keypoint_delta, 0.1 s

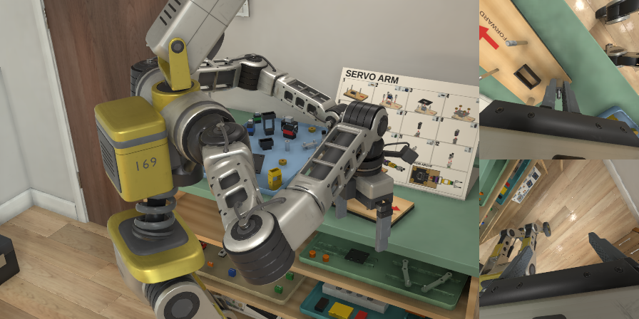R 181 627 911, 0 100 0, 44 0 -90, 110. L 213 832 1384, 1 100 0, -100 1 4, 13. Base. Camera 876, -3 46 89, 100 6 0

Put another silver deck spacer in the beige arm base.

R500500500 L501501500483499501513500499
